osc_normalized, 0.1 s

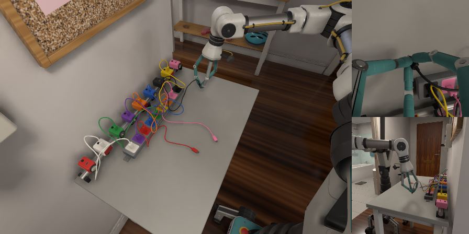R 515 -441 61, 14 21 -97, 56 79 25, 4, tips 0 -3 198, 10 3 198, -11 3 198. Base. Camera 277 201 681, 32 -53 -79, -88 -47 -4

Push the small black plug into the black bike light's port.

[0.052, -0.016, -0.001, 0.059, -0.033, 0.085, 1.00, 0.000, 0.000, 0.000, 0.000, 0.000, 0.000, 0.000, 0.000, 0.000, 0.000, 0.000, 0.000]
